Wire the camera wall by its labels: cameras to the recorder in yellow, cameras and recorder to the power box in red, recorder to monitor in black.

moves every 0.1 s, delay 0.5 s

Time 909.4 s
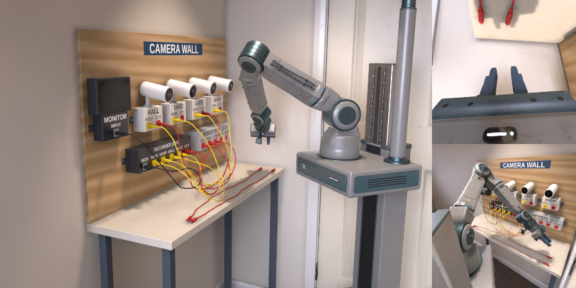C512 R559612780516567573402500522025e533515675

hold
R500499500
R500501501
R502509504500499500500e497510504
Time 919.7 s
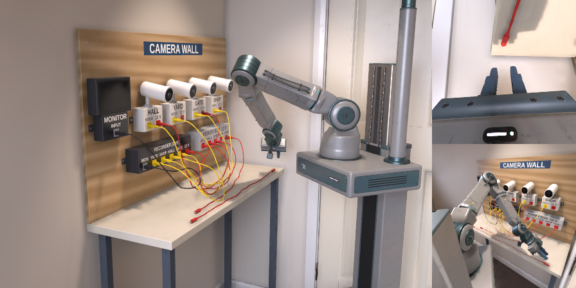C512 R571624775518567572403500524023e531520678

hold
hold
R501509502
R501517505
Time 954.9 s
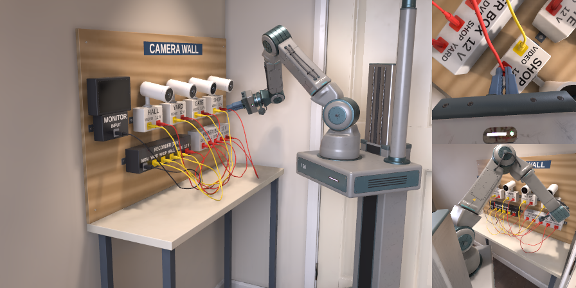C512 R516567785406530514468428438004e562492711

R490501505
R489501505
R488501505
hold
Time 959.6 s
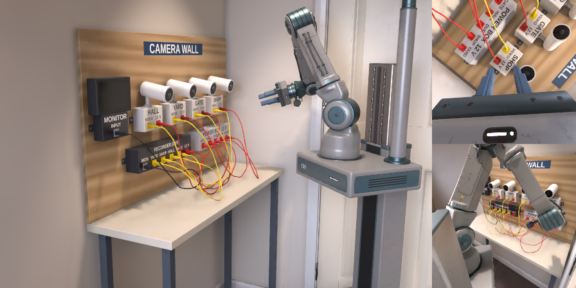C512 R552556767406530514468428438035e582475703

hold
hold
hold
hold
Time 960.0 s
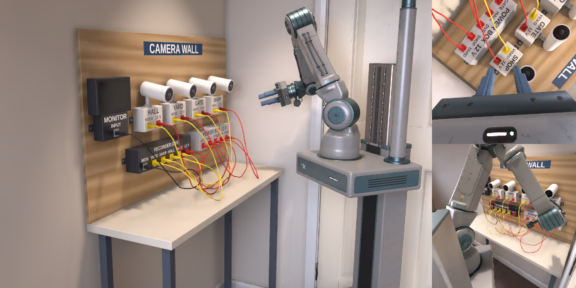C512 R552556767406530514468428438035e582476703

hold
hold
hold
hold
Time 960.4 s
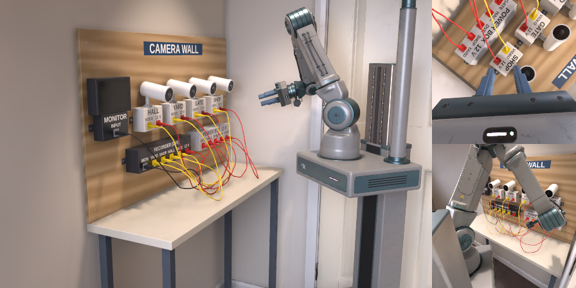C512 R552556767406530514468428438035e582476703

done
